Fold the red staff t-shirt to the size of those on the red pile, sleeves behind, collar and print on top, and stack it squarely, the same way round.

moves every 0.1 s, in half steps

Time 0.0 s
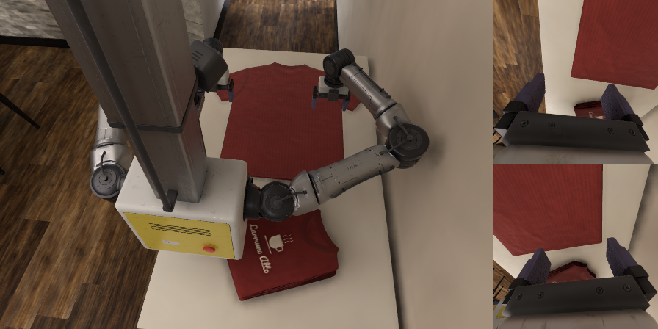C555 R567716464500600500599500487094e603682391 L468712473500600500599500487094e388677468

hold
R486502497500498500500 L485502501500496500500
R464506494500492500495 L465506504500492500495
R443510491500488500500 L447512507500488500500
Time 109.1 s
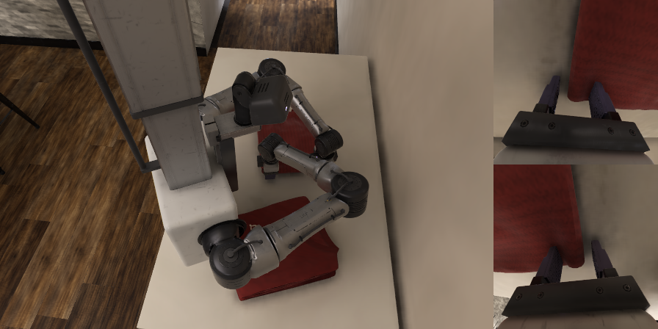C555 R515774435499599512507512401050e567707369 L565774439499599512492488599051e517708495

hold
R500502500
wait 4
R500502500 L500502500
hold
R500504500 L500504500
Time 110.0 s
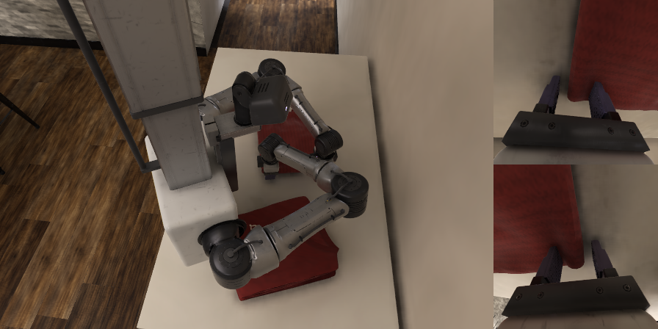C555 R516775435499599512507512401050e567707369 L565775439499599513492487599051e517708495

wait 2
L500502500
R500502500 L500504500
R500504500
R498504501500500500494 L499502503500500500494
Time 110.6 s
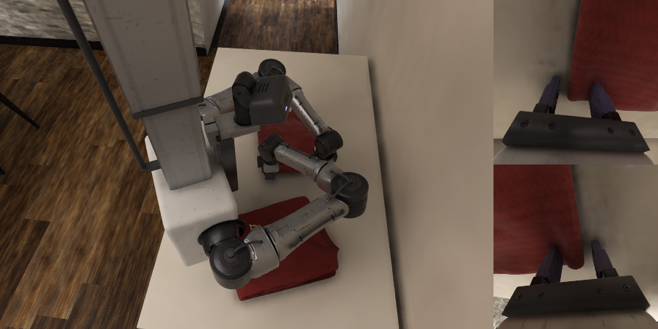C555 R516775435499599512507512401050e567708369 L565775439499599513492487599051e517708495

R499502503
R499502504499500498489 L499502504498500501489
R500502506 L498504507
R500502506500500500489 L498504505500500500494
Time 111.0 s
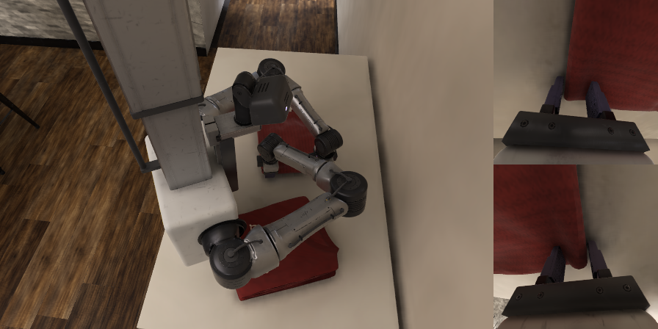C555 R515775436499599513507513401040e566708370 L565775440499599512492488599040e516708496

R499502504 L499502504
R499502503498500501491 L499504504498500501490
R498504505 L498504505498500501490
R498506507500500500496 L498504507500500500495
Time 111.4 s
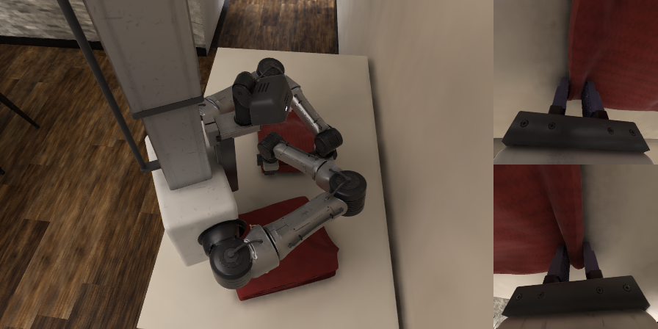C555 R515775437499599512507512401025e566708371 L565775441499599512492488599025e515708496

R498504505 L498506507
R498504505500500500492 L496506508500500500493
R498504507 L496504508
R498504507498500501494 L496506508498500501494
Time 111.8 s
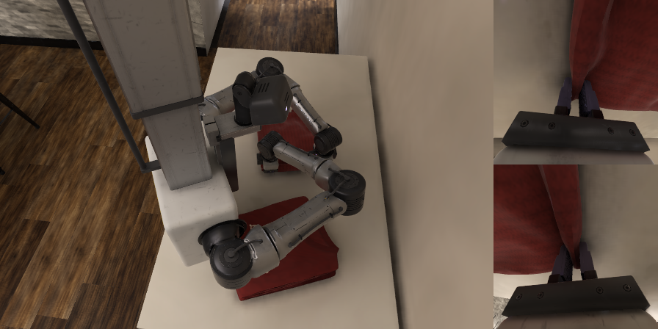C555 R515775438499599513507513401016e565708371 L565775442499599513492487599016e515708497

R498506505 L498506505
R497506503500500500494 L498506505500500500494
R499504503500500500494 L497506503500500500494
R498506501
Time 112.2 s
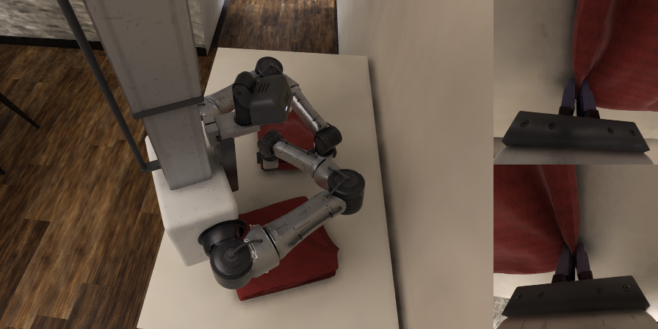C555 R515775439499599512507512401008e565708372 L565775443499599512492488599008e514708498

hold
hold
hold
hold
R497506499
hold
hold
R498506501
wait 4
R497504499
R497500499 L498502501
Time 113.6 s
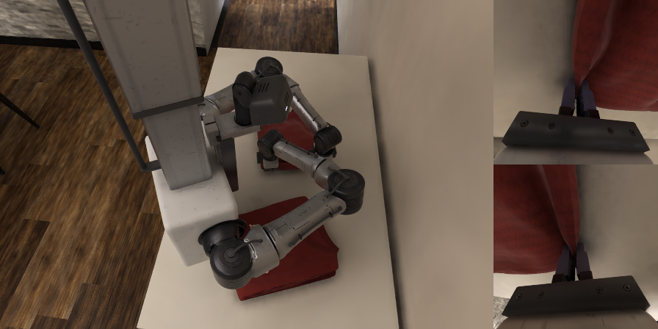C555 R515775439499599512507512401008e565708372 L565775443499599512492488599008e514708498

R498494501e498490501 L498494501e502490499
R498486501e499480503 L498484501e501480497
R498478501e498474501 L501476502e502472499
R500470500e500470500 L501470502e500468500
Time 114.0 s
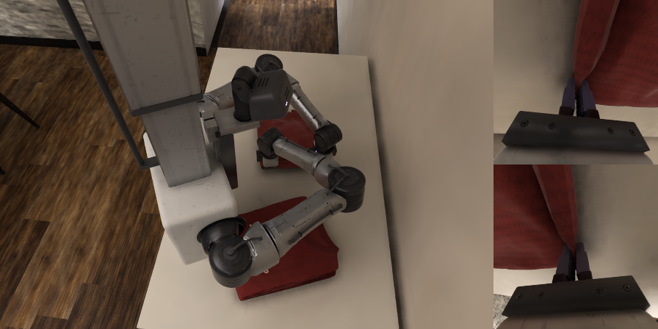C555 R515771439499599512507512401007e565704372 L564771443499599512492488599008e514704498

R500460500e500462500 L500462500e500462500
R500456500e502456499 L500456500e499456498
R500450500e502452499 L500450500e499452498
R502446499e502450499 L500446500e499450498
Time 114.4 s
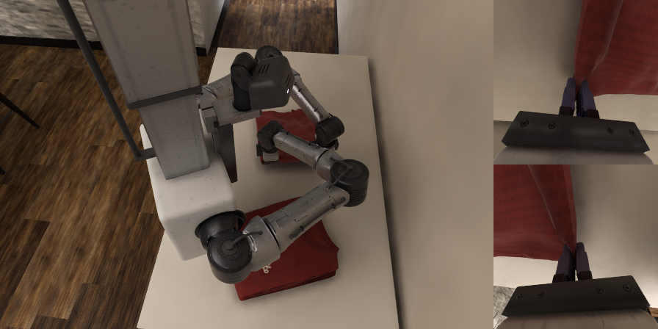C555 R515762439499599512507512401007e565695372 L564762443499599512492488599008e514695498

R500448500e502450499 L500448500e499450498
R500452500e500452500 L500452500e500456500
R500454500e500454500 L500454500e500458500
R500456500e500456500 L500456500e500458500
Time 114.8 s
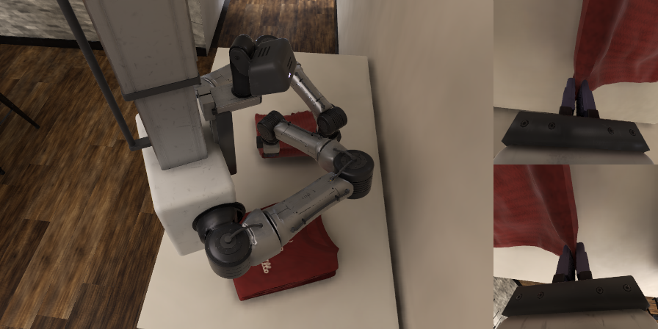C555 R515751439499599512507512401007e565685372 L564751443499599512492488599008e514685498

R500462500e500460500 L500460500e501458497
R500458500e500458500 L500458500e503454497
R499458498e500458500 L500458500e501456497
R500456500e500456500 L502456499e500458500
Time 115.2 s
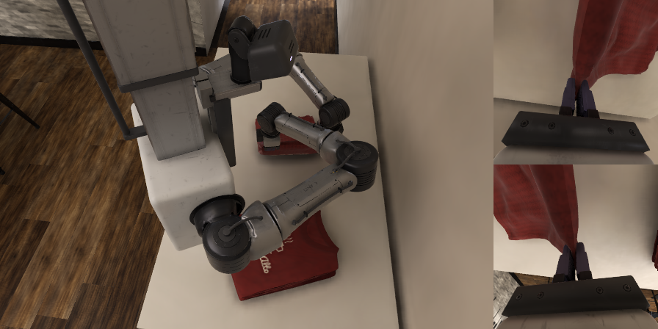C555 R515741439499599512507512401007e565675372 L564742443499599512492488599008e514675498

R500456500e500456500 L500456500e500458500
R500456500e500458500 L500458500e500458500
R500460500e500460500 L500460500e500460500
R500462500e500460500 L500460500e500460500
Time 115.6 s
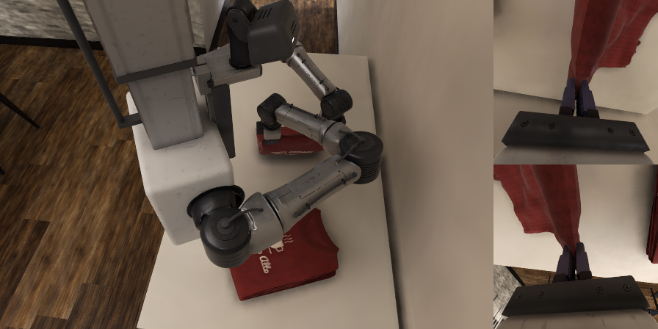C555 R515732439499599512507512401007e565666372 L564733443499599512492488599008e514666498

R500462500e500460500 L500460500e500460500
R500460500e500460500 L500460500e500458500
R500456500e500458500 L500458500e500458500
R500456500e500458500 L500458500e500458500
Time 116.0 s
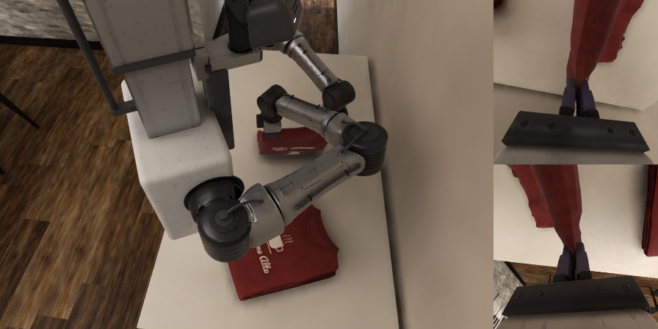C555 R515723439499599512507512401007e565657372 L564724443499599512492488599008e514657498

R500460500e500458500 L500458500e500460500
R500462500e500460500 L500460500e500460500
R500460500e500460500 L500462500e503458497
R500458500e500460500 L501458502e500456500
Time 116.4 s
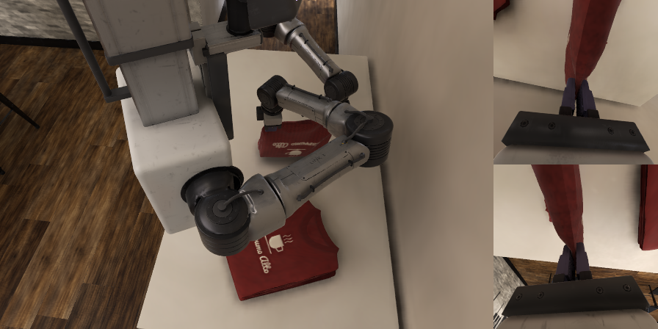C555 R515715439499599512507512401007e565648372 L564715443499599512492488599008e514649498

R500458500e500460500 L502458499e500458500
R500458500e500458500 L500456500e500458500
R500460500e500458500 L500460500e500460500
R500458500e500458500 L500458500e500458500
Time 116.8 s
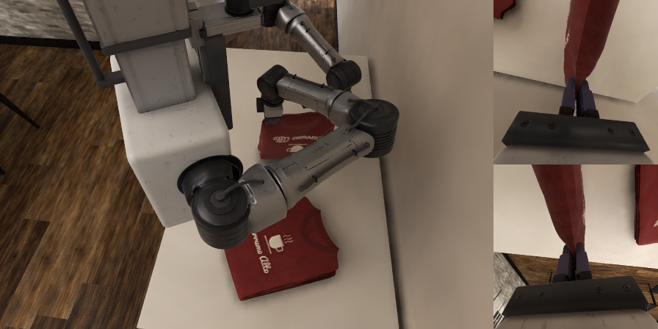C555 R515706439499599512507512401007e565639372 L564706443499599512492488599008e514639498

R500458500e500458500 L500458500e500458500
R500458500e500458500 L500458500e500458500
R500460500e500460500 L500460500e500460500
R498458501e500460500 L500458500e500460500
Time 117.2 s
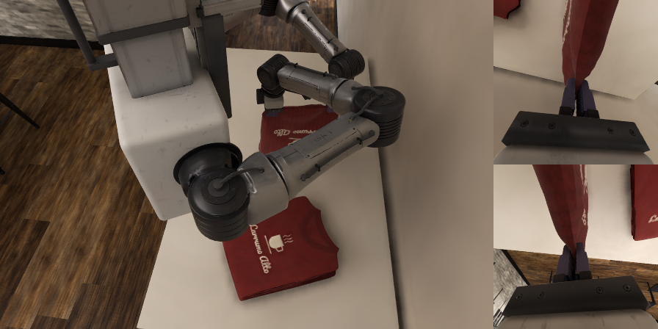C555 R515697439499599512507512401007e565630372 L564697443499599512492488599008e514631498

R498458501e500458500 L500458500e500460500
R500458500e500458500 L501458502e500458500
R500460500e500460500 L501462502e503458497
R500462500e500462500 L502462499e501460497
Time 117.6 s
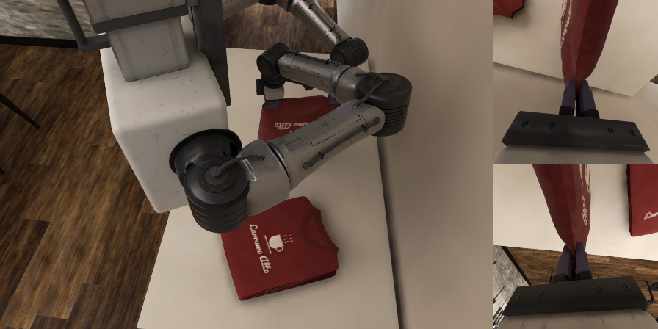C555 R515688439499599512507512401007e565622372 L564688443499599512492488599008e514622498

R500458500e500458500 L499458498e500458500
R500458500e500458500 L500458500e501458497
R500464500e500460500 L501462502e501460497
R500470500e500466500 L500470500e503466497
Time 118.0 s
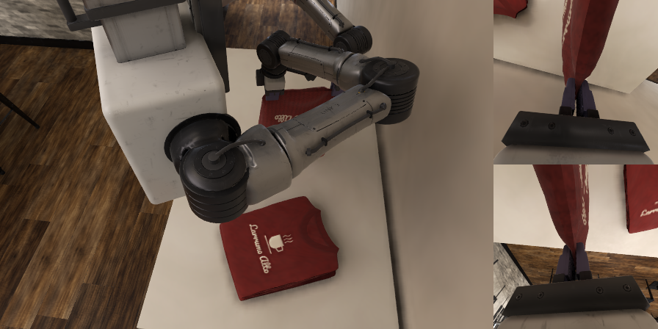C555 R515680439499599512507512401007e565613372 L564680443499599512492488599008e514613498

R500476500e500474500 L500478500e503474497
R500482500e500482500 L500482500e500482500
R500488500
L500494500
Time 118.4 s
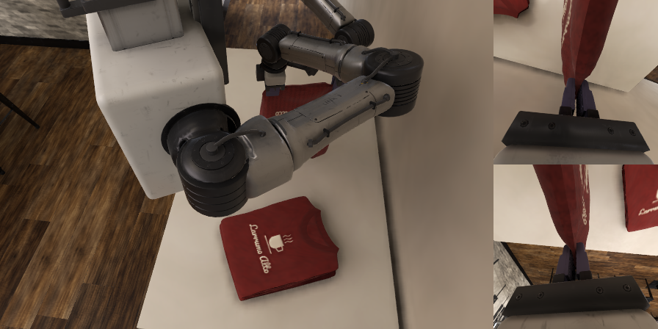C555 R515676439499599512507512401007e565609372 L564676443499599512492488599008e514609498

hold
hold
hold
hold
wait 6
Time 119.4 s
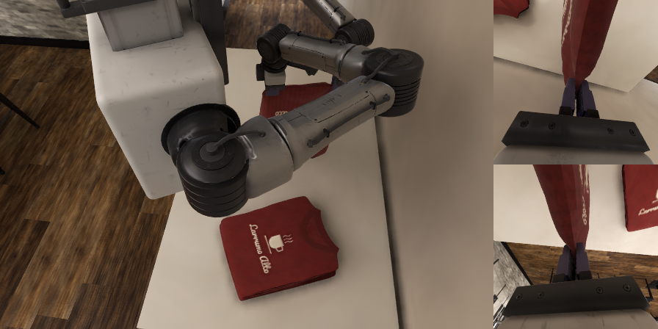C555 R515676439499599512507512401007e565609372 L564676443499599512492488599008e514609498

R505498496500494500500 L507498506500494500500
R512498493500486500500 L511498513500488500500
R517498489500484500500 L513498517500486500500
R517498489497482499500 L513498519500484500500
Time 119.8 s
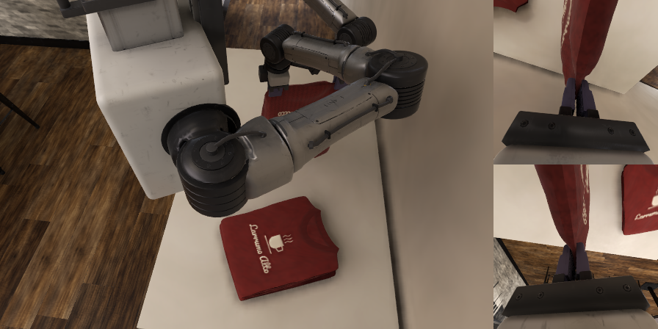C555 R517675438498599512515512402007e566608370 L566675445498599511485488598008e513609498

R519498489497480499500 L513496519498482501500
R521498488497480499500 L514496520497480499500
R525498487497480499500 L515496522499478498500
R527496486497478499500 L515498522499478498500
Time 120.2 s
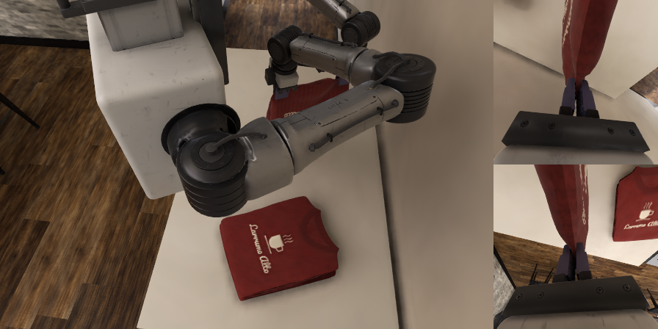C555 R522675435497600509530510405007e568607366 L569675450497599510471490595008e512609499

R529496485498476501500 L515496522497478499500
R529496487498476501500 L513496525497476499500
R531496486497476499500 L513496525497474499500
R533496486497474497500e510486481 L513498525497474499500
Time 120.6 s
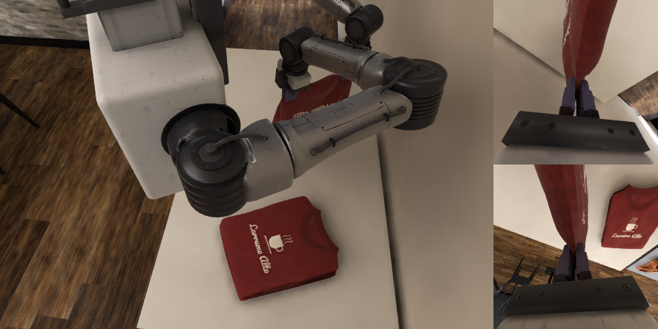C555 R527674433496600508544509411007e571607361 L572674454497600508457491590007e511610501

R535496485497474497500e510488481 L513496525497474499500
R536496487497472499500e508490480 L512496526499472498500
R538498488497472499500 L511496524499472498500
R540496487499472498500 L511496524497472497500
